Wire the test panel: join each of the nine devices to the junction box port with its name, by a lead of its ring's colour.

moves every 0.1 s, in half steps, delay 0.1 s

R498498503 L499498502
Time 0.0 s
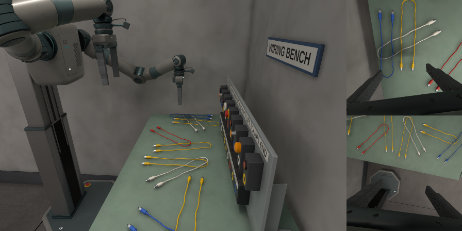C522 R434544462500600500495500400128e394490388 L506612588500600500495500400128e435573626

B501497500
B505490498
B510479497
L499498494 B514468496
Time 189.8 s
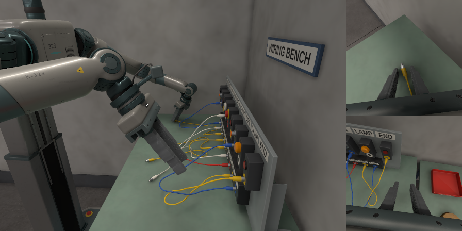C522 R501571352557582494489500401034e396520303 L495646588460587528559500581035e445561595

hold
L500500500501500498465
hold
hold
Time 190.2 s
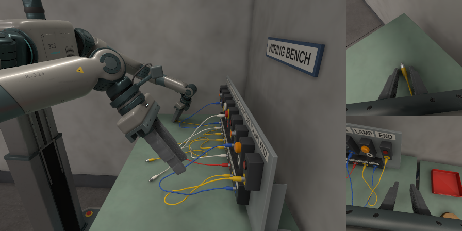C522 R501571352557582494489500401034e396520303 L496647587461587529559500581013e445561595

L497498501
hold
hold
L497476501
L500454500e506476513
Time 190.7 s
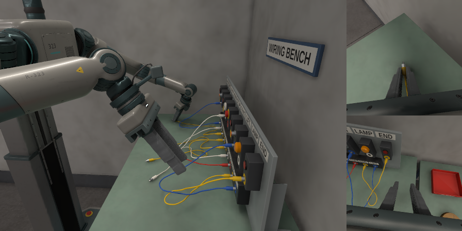C522 R501571352557582494489500401034e396520303 L495647587461587529559500581012e445561596

L502436501500512500500
L502434501499524502500
L505438503499536502500
L507442500499542502500
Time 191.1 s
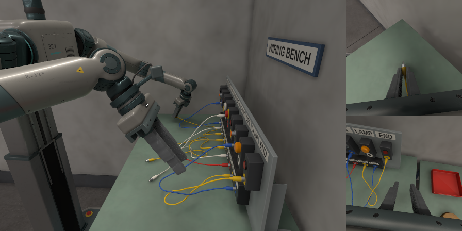C522 R501571352557582494489500401034e396521303 L496637588464588532566500575012e445556600

L509446501500546500500
L510446499500546500500
L512446500500546500500
L513446499500546500500
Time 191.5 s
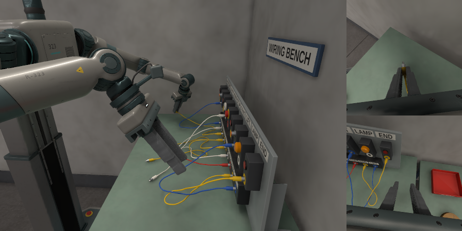C522 R501571352557582494489500401034e396521303 L498628588474588540583500555012e444551604

L517448496500548500500
L517448496500548500500
L519450493500546500500
L522448493500546500500
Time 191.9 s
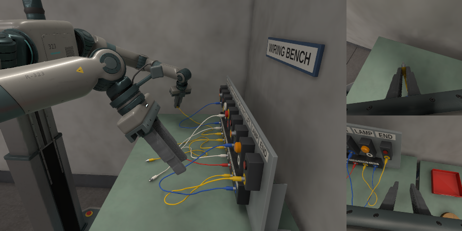C522 R501571352557582494489500401034e396521303 L501619587486588546596500529012e443546607

L523450491500546500500e502470511
L525452490500548500500e502468511
L525452490500546500500
L528452487500546500500
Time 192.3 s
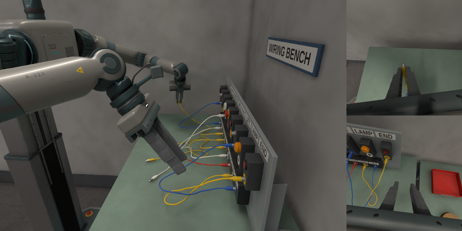C522 R501571352557582494489500401034e396521303 L506611586499587548600500502012e442541609

L530456486500546500500
L533456486500546500500
L535460482500546500500
L538460482500548500500
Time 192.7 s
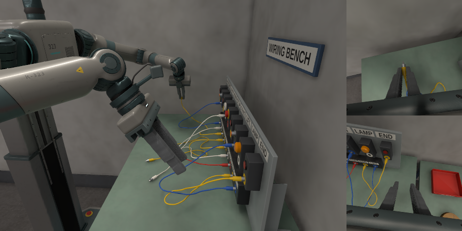C522 R501571352557582494489500401034e396521303 L511603583512588547597500474012e441537611

L540464478500548500500
L542466480500548500500
L543470478500546500500
L546472477499546497500
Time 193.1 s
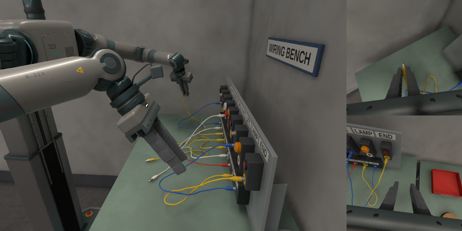C522 R501571352557582494489500401034e396521303 L518597580525588541585501448012e441534612

L547478476499546497500
L549480477498548499500
L550484475500548500500e504486501
L550486475500548500500
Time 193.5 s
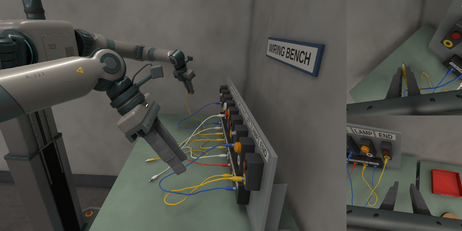C522 R501571352557582494489500401034e396521303 L527594576536588533568500426012e441532612

L550492475500546500500
L550496475498546499500
L550498475499546497500
L550502475499548497500
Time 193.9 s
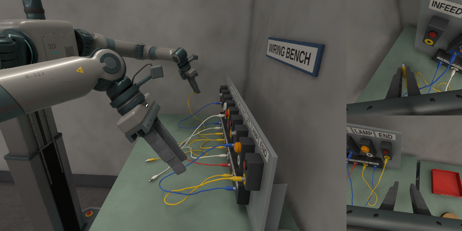C522 R501571352557582494489500401034e396520303 L536593571543588522545500411012e442531612

L549504477501548498500
L549508479500548500500
L547512478500548500500
L546514480498546499500
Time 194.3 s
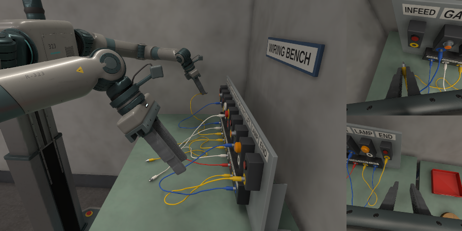C522 R501571352557582494489500401034e396520303 L545594567547588509517500402012e444532611

L545516482499544497500
L546518484499538497500
L541520488501526498500
L536520492e532508473
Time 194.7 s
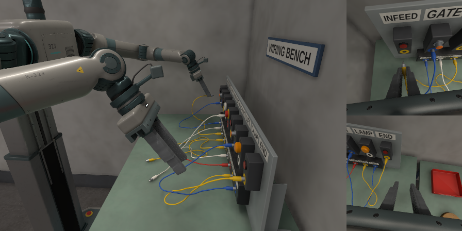C522 R501571352557582494489500401034e396520303 L553597564548587496492500400012e447533608

L523514494
hold
hold
hold
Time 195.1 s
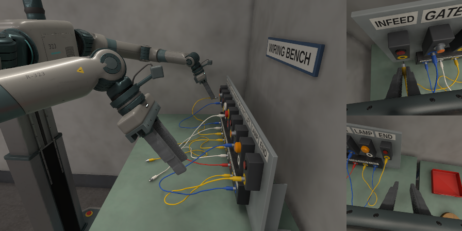C522 R501571352557582494489500401034e396520303 L557600563548587495489500401012e449534606

hold
L499498502
L502498501
L511498498
